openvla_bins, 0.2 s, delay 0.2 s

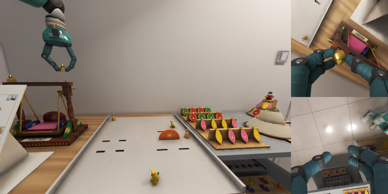R 466 1 -211, 0 98 22, -100 -2 9, 29, tips 0 -24 145, 12 23 146, -12 23 147. L -355 -125 416, 0 98 20, -84 11 -54, 17, tips 0 18 145, 12 -16 146, -12 -15 145. Base. Head 46 11. Camera 287, 0 -98 -20

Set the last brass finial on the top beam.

128 128 128 128 128 128 60 128 128 128 128 128 128 128 128 128 129 139 131 126 130 128 4 128 128 128 128 128 128 128 128 128 128 128 128 128 128
